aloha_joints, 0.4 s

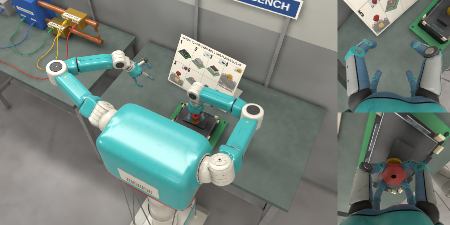R joints 80 21 -77 95 80 -86 -74, 389 -2 108, 1 -1 -100, -96 29 -1, 42, tips 0 -28 123, 28 0 122, 0 28 122, -28 0 122. L joints 40 94 -40 128 -91 51 -46, 425 323 217, 44 -35 -83, -15 -94 31, 94, tips 0 53 124, 54 0 123, 0 -54 123, -54 0 123. Torso joints 512. Base. Camera -478 -401 1522, 48 31 -82, 50 -87 -4
[0.703, 1.638, -0.691, 2.228, -1.591, 0.890, -0.802, 0.75, 0.000, 0.053, 0.124, 0.054, 0.000, 0.123, 0.000, -0.054, 0.123, -0.054, 0.000, 0.123, 1.405, 0.372, -1.345, 1.658, 1.405, -1.507, -1.292, 0.33, 0.000, -0.028, 0.123, 0.028, 0.000, 0.122, 0.000, 0.028, 0.122, -0.028, 0.000, 0.122, 0.512, 0.000, 0.000, 0.000]

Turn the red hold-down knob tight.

[0.702, 1.639, -0.691, 2.229, -1.591, 0.889, -0.802, 0.75, 0.000, 0.053, 0.124, 0.054, 0.000, 0.123, 0.000, -0.054, 0.123, -0.054, 0.000, 0.123, 1.373, 0.362, -1.305, 1.658, 1.378, -1.547, -0.417, 0.21, 0.000, -0.007, 0.113, 0.000, 0.000, 0.109, 0.000, 0.000, 0.108, 0.000, 0.000, 0.108, 0.512, 0.000, 0.000, 0.000]
